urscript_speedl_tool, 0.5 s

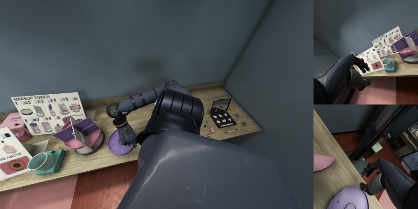R -138 598 241, -5 99 10, 57 11 -82, 24, tips 15 27 124, 24 66 126, 6 67 125, -10 40 66, -21 39 60. L -498 399 -138, -29 90 31, 62 43 -66, 22, tips 15 -29 124, 24 -65 125, 6 -65 125, -10 -41 66, -21 -39 60. Base. Head -73 50. Camera 759, 0 76 65, 100 0 0

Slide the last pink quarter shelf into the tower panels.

speedl(in_tool([0.119, -0.036, 0.036, 0.00, 0.15, -0.82]), a=5) # right
rq_move(190) # right
set_thumb([0.000, 0.000, 0.000]) # right
set_index([0.000, 0.000, 0.000]) # right
set_middle([0.000, 0.000, 0.000]) # right
set_ring([0.000, 0.000, 0.000]) # right
set_little([0.000, 0.000, 0.000]) # right
speedl(in_tool([0.000, 0.000, 0.000, 0.00, 0.00, 0.00]), a=5) # left
rq_move(198) # left
set_thumb([0.000, 0.000, 0.000]) # left
set_index([0.000, 0.000, 0.000]) # left
set_middle([0.000, 0.000, 0.000]) # left
set_ring([0.000, 0.000, 0.000]) # left
set_little([0.000, 0.000, 0.000]) # left
set_base([0.000, 0.000, 0.000])
set_head([0.00, 0.00])
